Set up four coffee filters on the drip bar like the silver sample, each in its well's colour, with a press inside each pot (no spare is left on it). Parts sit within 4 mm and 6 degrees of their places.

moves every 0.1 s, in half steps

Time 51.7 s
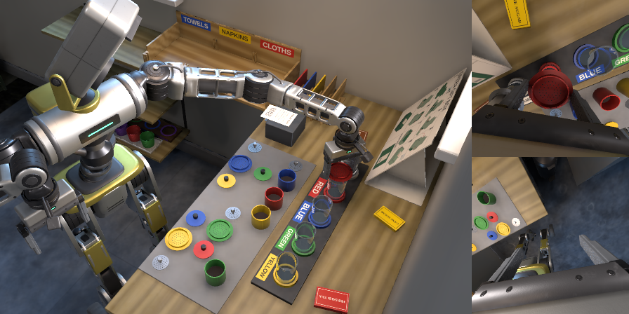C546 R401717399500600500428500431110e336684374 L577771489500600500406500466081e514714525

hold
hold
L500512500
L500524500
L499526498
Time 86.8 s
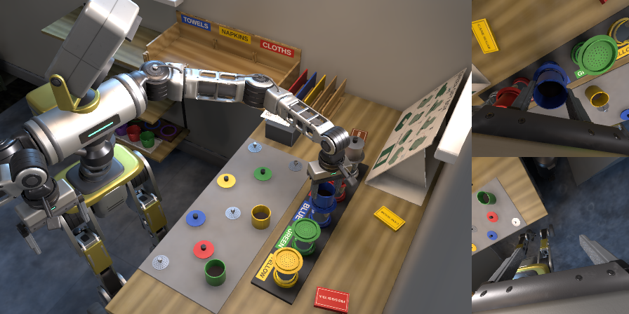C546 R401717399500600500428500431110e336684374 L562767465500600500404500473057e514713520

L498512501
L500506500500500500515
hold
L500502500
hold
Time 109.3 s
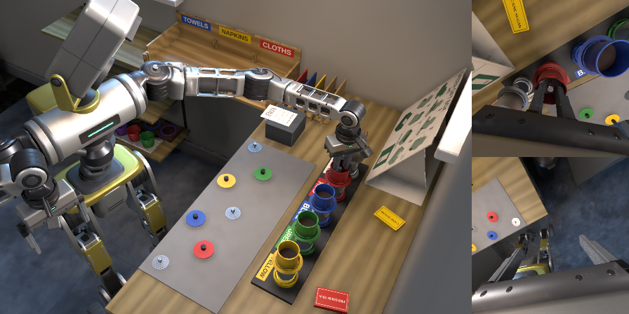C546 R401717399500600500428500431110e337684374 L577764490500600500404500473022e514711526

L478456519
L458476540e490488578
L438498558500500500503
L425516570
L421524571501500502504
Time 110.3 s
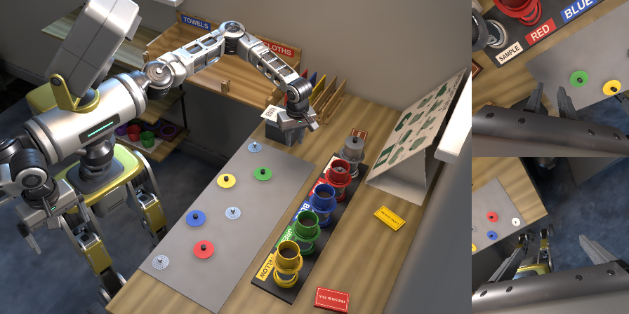C546 R401717399500600500428500431110e336684374 L542768521501600500404501473029e494699572

L423534571e436454552
L423534571e434460546
L423536571
L426540568
L433542562
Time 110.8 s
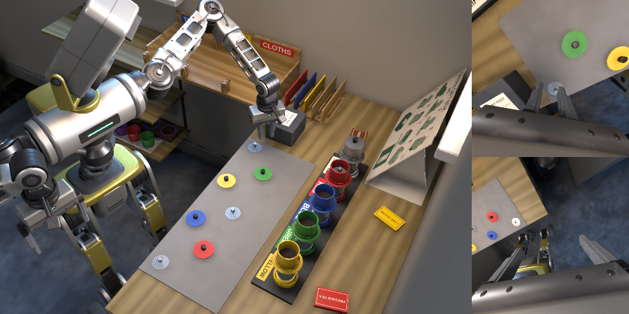C546 R400717399500600500428500431110e336684374 L521778540500600500404500473029e476687583

L452544543
L476542524
L490532509
L499520502
hold
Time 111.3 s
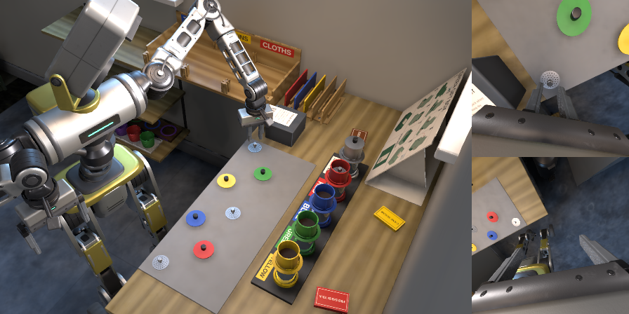C546 R401717399500600500428500431110e336684374 L514788546500600500404500473029e475685584

hold
L500500500
hold
L500502500
L500518500
L502534499
L502536499
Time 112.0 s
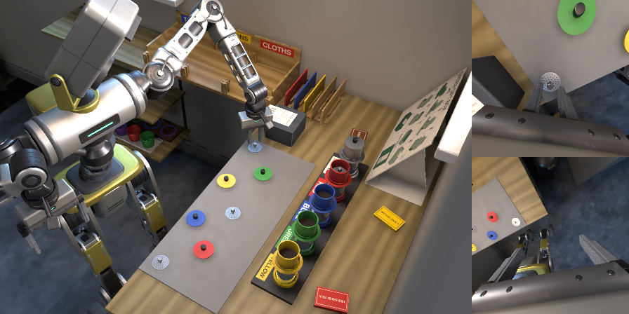C546 R400717399500600500428500431110e336684374 L514792546500600500404500473029e477687583

L500528500500500500496
L500516500
L500508500
L500504500
hold
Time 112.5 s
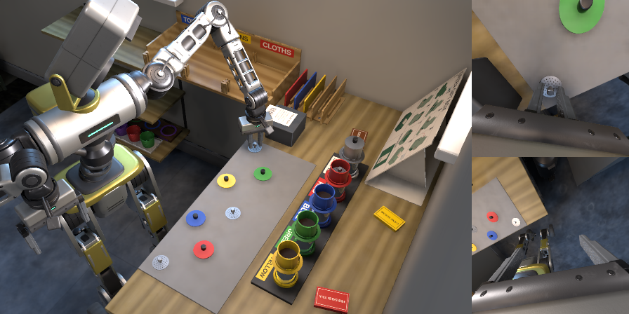C546 R401717399500600500428500431110e336684374 L514796546500600500404500473025e480689581

hold
L500500500500500500483
hold
hold
hold
L500496500
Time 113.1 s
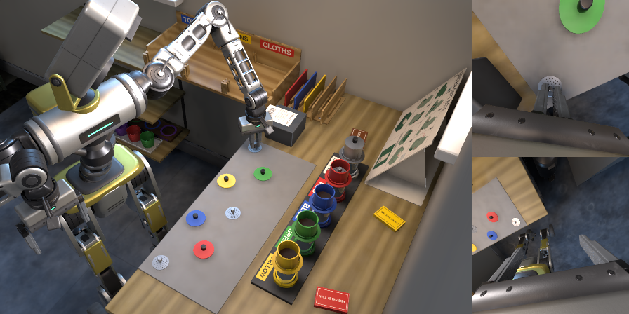C546 R401717399500600500428500431110e336684374 L514796546500600500404500473012e480689581

L505482494
L509466483e488498508
L521452458e495508506
L537444435
L546446422
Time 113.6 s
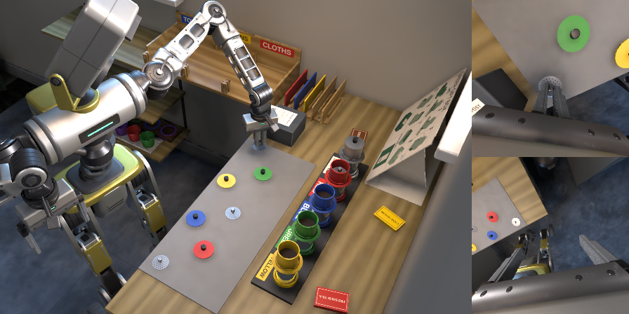C546 R400717399500600500428500431110e336684374 L519786538500600500404500473012e480690582

L550450414
L549454412
L549456412
L551458412
L551458412
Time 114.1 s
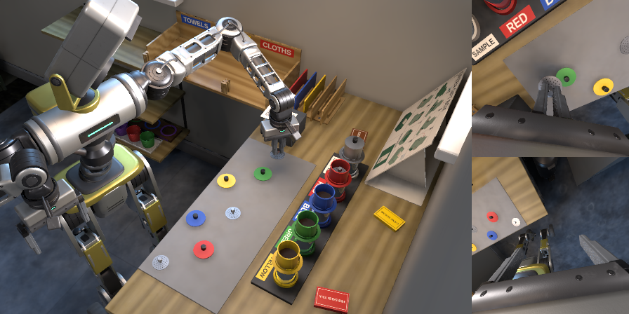C546 R401717399500600500428500431110e336684374 L533773514500600500404500473012e494700572

L549458412
L551456412
L551458412
L551460412
L551460412e541508405
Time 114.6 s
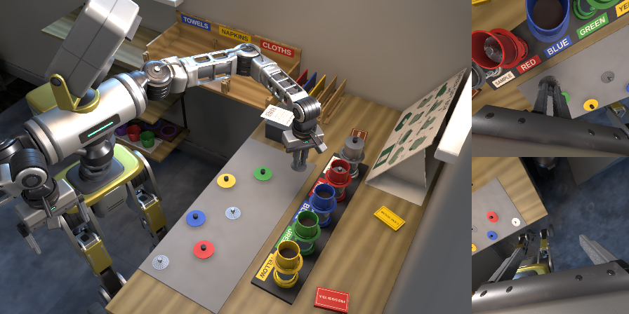C546 R401717399500600500428500431110e336684374 L547762490499600500404499473012e508710550

L551462410
L551464412
L548474417
L537488435
L523504458
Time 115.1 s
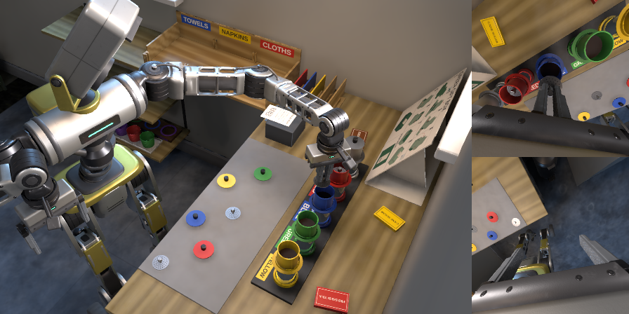C546 R401717399500600500428500431110e337684374 L560754468499600501404499473012e515709523

L513514481
L505516496
hold
hold
L500500500
hold
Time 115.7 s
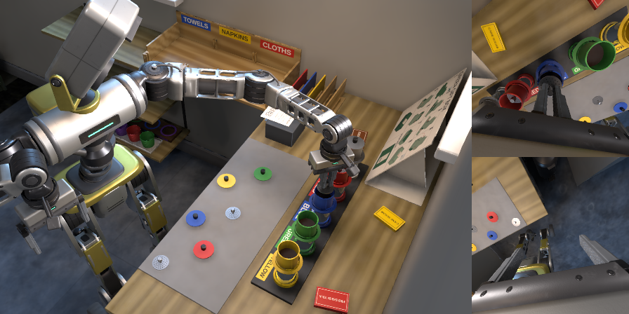C546 R401717399500600500428500431110e337684374 L562756465500600500404500473012e515709519

L500504500
L500514500
L500524500
L500528500
L500530500
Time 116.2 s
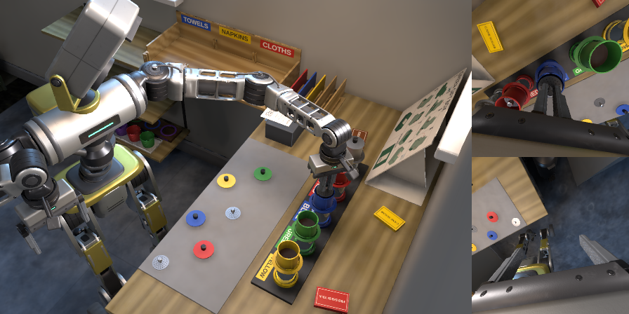C546 R401717399500600500428500431110e337684374 L562760465500600500404500473012e515711520

L500528500
L500528500
L500526500
L500522500
L500514500
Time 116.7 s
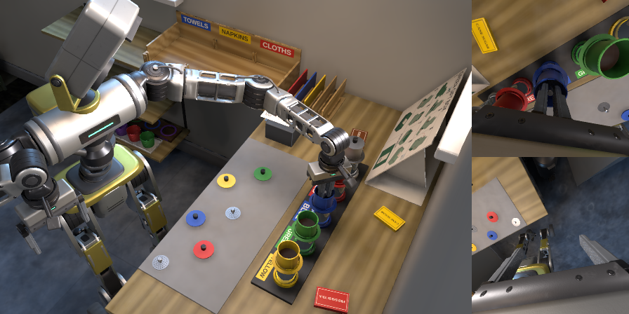C546 R401717399500600500428500431110e337684374 L562768465500600500404500473012e514714520

L499506498500498500510
hold
L500502500
hold
L500496500
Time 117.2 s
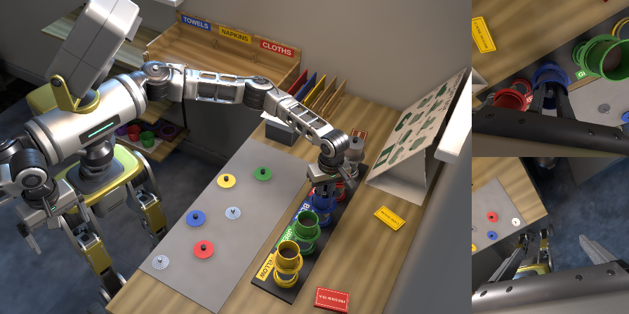C546 R401717399500600500428500431110e337684374 L562769465500600500404500472022e514715519

L500476500
L498454501
L490446501
L476450503
L450468507e498486544
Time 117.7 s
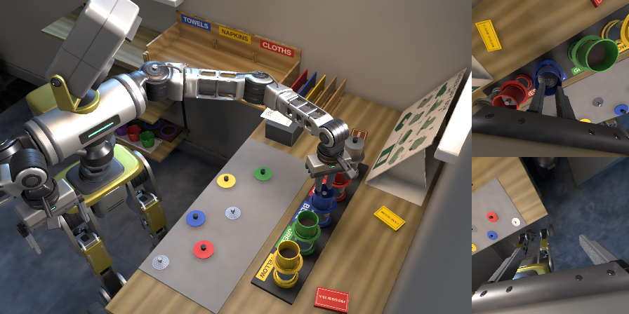C546 R401717399500600500428500431110e337684374 L559758465500600500404500472022e515711522

L424490510500500500503
L408512515
L400528515500500500503
L400538513
L399544511
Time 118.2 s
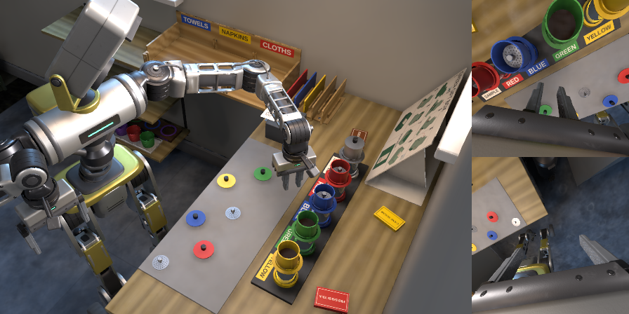C546 R401717399500600500428500431110e337684374 L535761468501600500404501473028e513712537

L401548511
L401550512
L404550514
L406552513
L410554512
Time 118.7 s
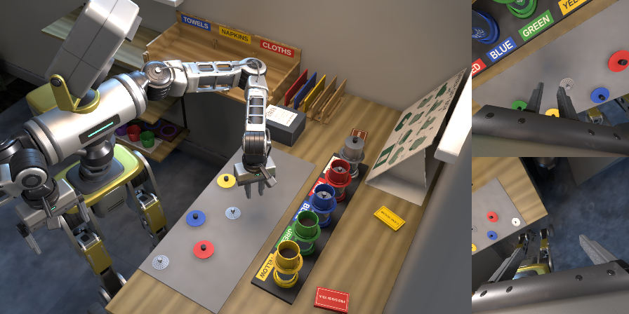C546 R400717399500600500428500431110e337684374 L508775471501600500404501472028e510716543

L417556510
L440550507
L464540504
L484528503
L496518501
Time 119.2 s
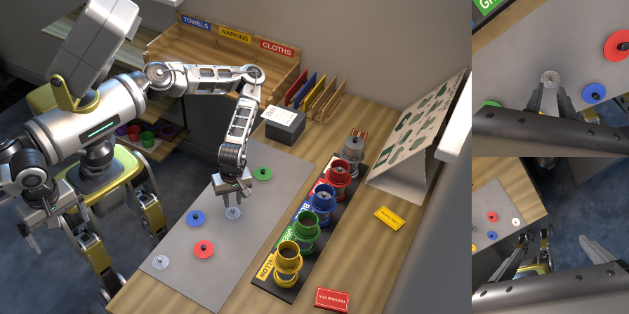C546 R401717399500600500428500431110e337684374 L494787473501600500404501473028e509722543

L502510499
hold
hold
hold
L500518500
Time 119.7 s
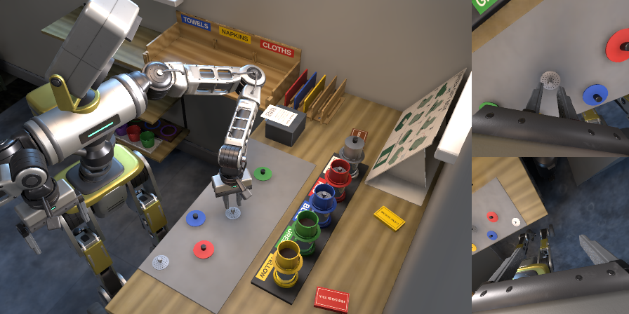C546 R400717399500600500428500431110e337684374 L494788473501600500404501472028e509722543

L500534500e501502496
L500536500e499506496
L502526499498500501496
L500518500
L500508500
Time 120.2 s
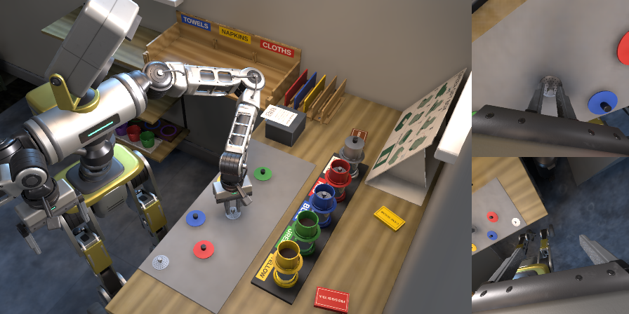C546 R401717399500600500428500431110e336684374 L494796473500600500404500473024e508724542

L500504500
hold
L500500500500500500484
hold
hold
hold
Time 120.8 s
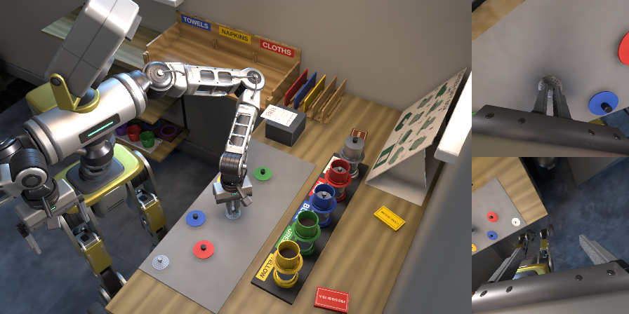C546 R401717399500600500428500431110e336684374 L494796473500600500404500473012e508724542

L501486498500500500496
L503466497
L516444491
L536426479
L551420468
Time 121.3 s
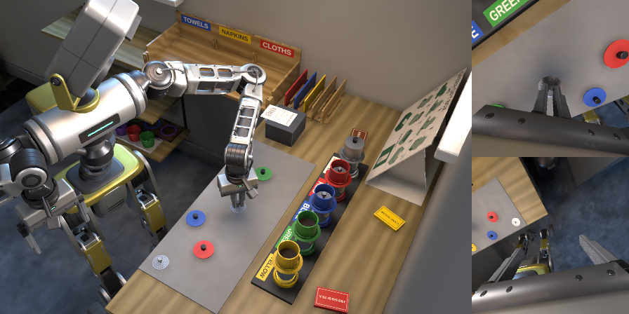C546 R400717399500600500428500431110e336684374 L500783470500600499404500473012e509721542

L563426460
L570434454
L575440451
L577444450
L579448450e512480442
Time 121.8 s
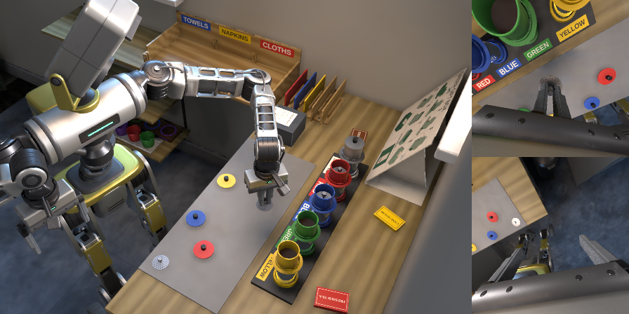C546 R401717399500600500428500431110e336684374 L520765457499600500404499473012e513717531

L581450449
L583452448
L581458449
L579466450
L567478457
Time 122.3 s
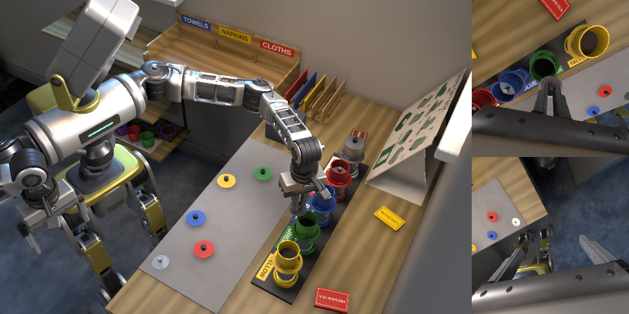C546 R401717399500600500428500431110e337684374 L542754444499600500404499473012e514711511

L546498472
L527512486
L511516495
L502514499
hold
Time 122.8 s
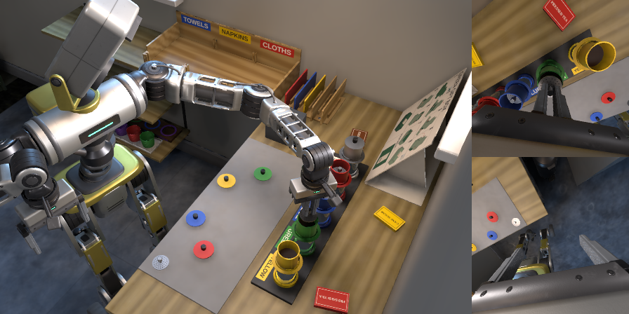C546 R401717399500600500428500431110e337684374 L547756441500600500404500473012e513710504

L500502500
hold
hold
L500512500
L500524500
L500530500
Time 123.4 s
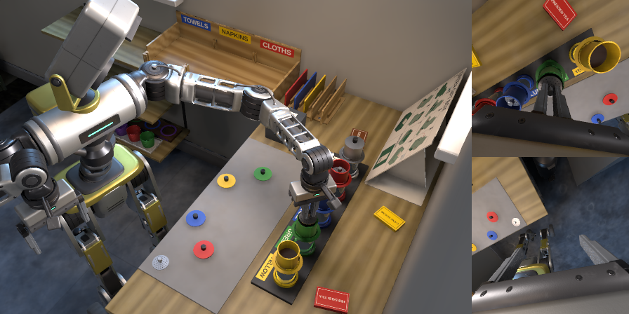C546 R401717399500600500428500431110e337684374 L547759441500600500404500473012e513712505

L499530498
L500530500
L500528500
L500526500
L500520500
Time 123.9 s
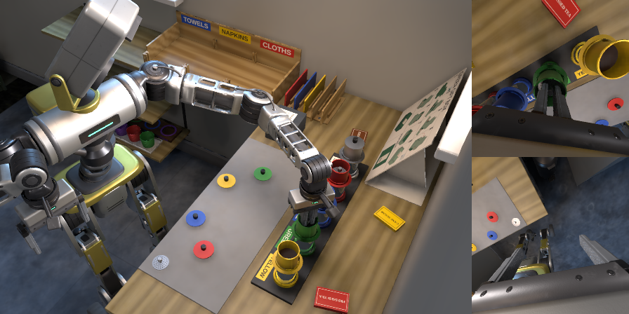C546 R401717399500600500428500431110e337684374 L547767441500600500404500473012e513715505

L500514500
L500508500500500500510
hold
hold
hold
L500496500
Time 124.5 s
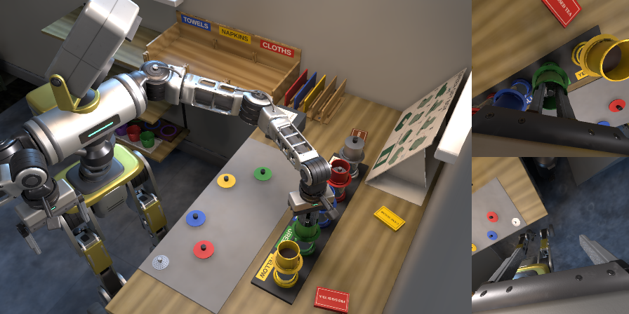C546 R401717399500600500428500431110e337684374 L547769441500600500404500473022e512716504

L500476500e504482499
L498454501
L489446499
L474450497
L448466494
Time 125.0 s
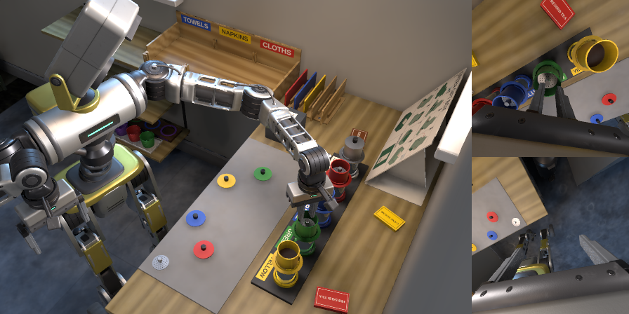C546 R401717399500600500428500431110e336684374 L544758440500600500404500473022e513711506

L423488494
L406510492
L399522490501500502503
L397528491
L397528489500500500503e496516495
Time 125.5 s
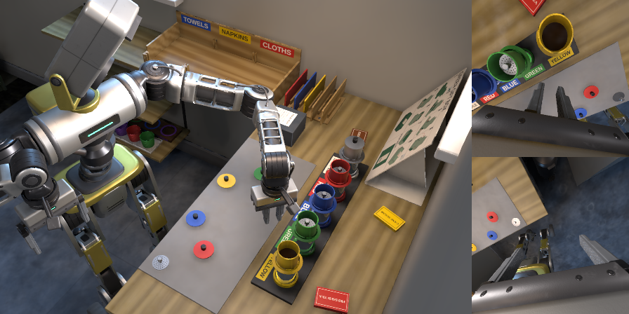C546 R401717399500600500428500431110e336684374 L519760438500600500404500473025e513716509

L397528489
L397526491
L397528491
L397528491
L397528491
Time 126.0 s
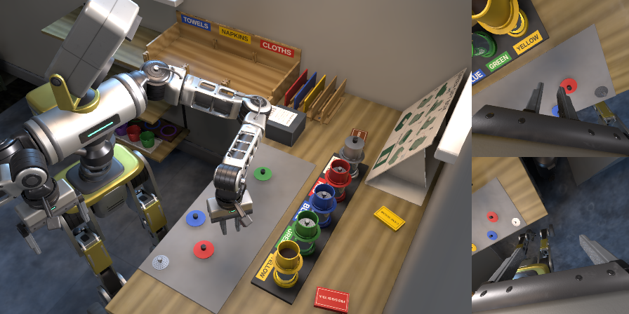C546 R401717399500600500428500431110e336684374 L491768435501600500404501473028e511722504

L397528491
L397528489
L399530488e473524450
L399532490e468524449
L399534490e461528447
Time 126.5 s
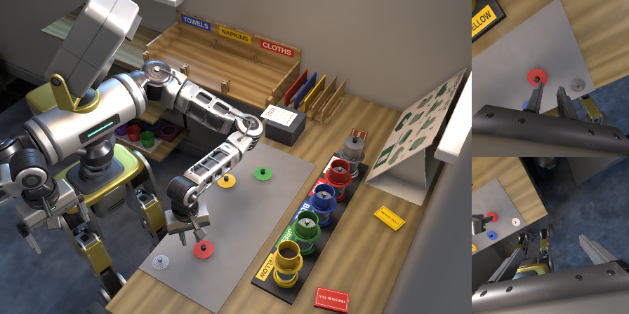C546 R401717399500600500428500431110e336684374 L463776432501600500404501473028e504729490

L402536492
L410538491
L434536495
L459532495
L480524497
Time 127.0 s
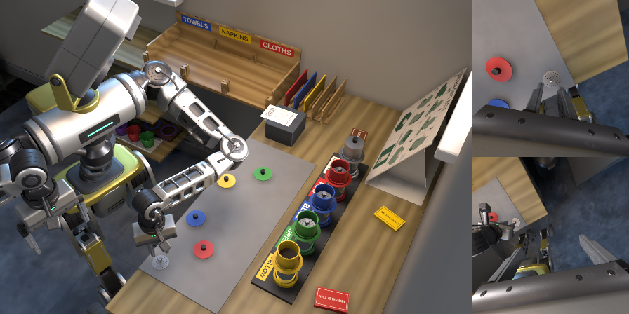C546 R400717399500600500428500431110e336684374 L442786429501600500404501473028e493736479

L496516499
L502510499
hold
hold
hold
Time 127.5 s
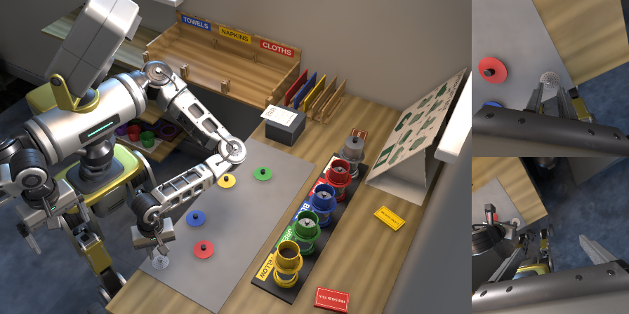C546 R401717399500600500428500431110e336684374 L441788429500600500404500473028e493738480

L501516502
L501534502
L502536501
L502528499501500502496
L500518500
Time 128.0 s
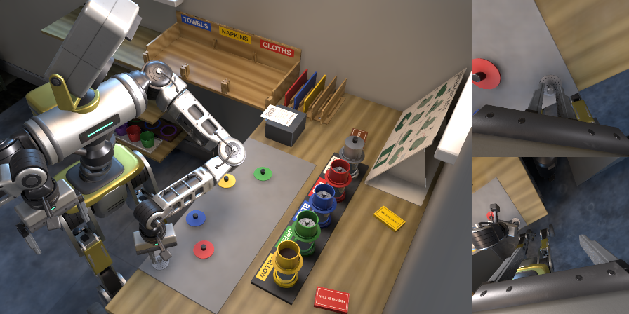C546 R401717399500600500428500431110e336684374 L442795429500600500404500473024e492740481

L500510500
hold
hold
L500500500500500500484
hold
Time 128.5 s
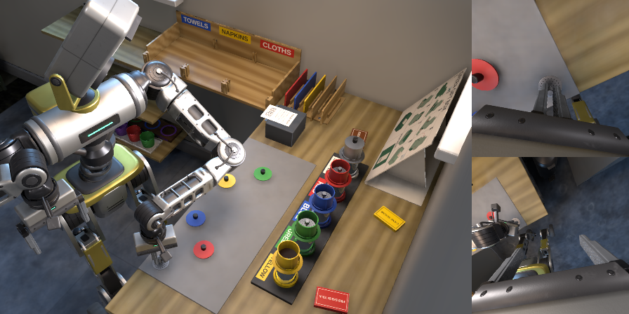C546 R401717399500600500428500431110e336684374 L442796429500600500404500473012e492741482

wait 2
L500496500500500500496
L506482498
L518466497
L546454493
L572444489
